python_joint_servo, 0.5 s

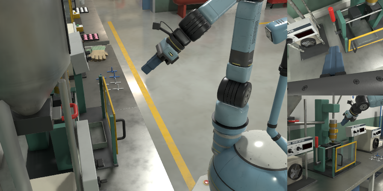R joints -85 -7 -4 109 -43 49 -113, 365 510 1294, 59 43 -68, 57 -82 -3, 0. Camera -134 1352 1779, 44 -73 -52, -86 -51 -1
arm.servo_j([-1.479, -0.127, -0.073, 1.910, -0.753, 0.860, -1.974])
arm.gripper.move(0.000)

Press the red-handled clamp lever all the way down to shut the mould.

arm.servo_j([-1.376, 0.042, -0.191, 1.791, -0.550, 0.641, -2.340])
arm.gripper.move(0.001)
